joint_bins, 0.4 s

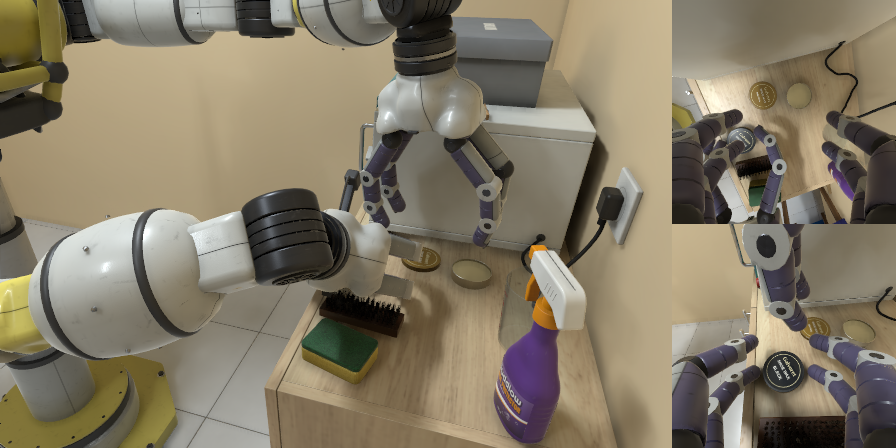R joints 58 0 -32 57 75 -81 30, 873 134 45, -2 80 -60, 100 3 0, 83, tips 29 -54 234, 29 54 234, -29 55 234, -29 -55 234. L joints 93 9 -83 47 -103 93 29, 975 172 138, 16 8 -98, 98 -14 15, 139, tips 29 83 235, 29 -82 235, -29 -84 235, -29 82 235. Torso joints 544. Camera 1096 -485 501, -36 79 -51, 91 42 1

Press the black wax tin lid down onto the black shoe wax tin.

138 129 109 143 105 125 172 106 128 128 128 128 128 128 128 128 128 128 128 128 133 128 129 115 129 130 115 177 128 128 128 128 128 128 128 128 128 128 128 128 127
